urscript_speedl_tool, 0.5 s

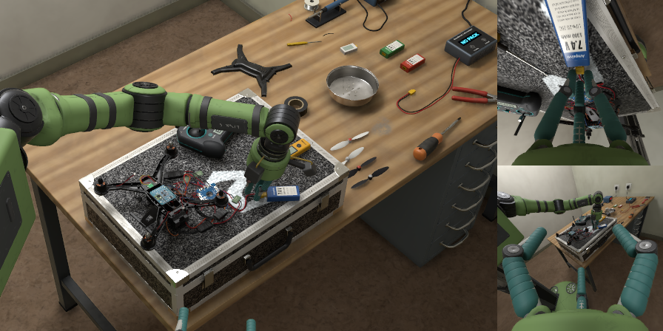R -16 1062 665, 3 7 100, 95 -30 0, 102. L 60 1367 1203, -20 98 8, 41 16 -90, 15. Camera 2250, 2 73 68, 100 -3 0

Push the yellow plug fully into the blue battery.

speedl(in_tool([0.000, 0.000, 0.000, 0.00, 0.00, 0.00]), a=5) # right
rq_move(0) # right
speedl(in_tool([0.000, 0.000, -0.002, 0.00, 0.00, 0.00]), a=5) # left
rq_move(181) # left
